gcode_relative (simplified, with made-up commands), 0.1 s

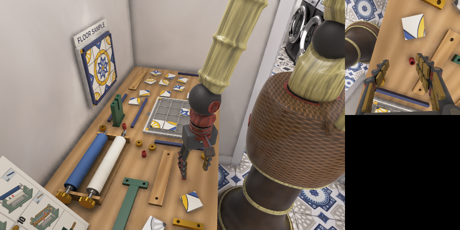R 353 335 71, 0 -2 -100, 82 57 -1, 66. Base. Camera 283 794 646, 25 -75 -62, -94 -34 3

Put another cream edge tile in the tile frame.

G91 G1 X-4.4 Y19.5 Z-4.6 A0.1 B-0.1 C2.1 S66.1
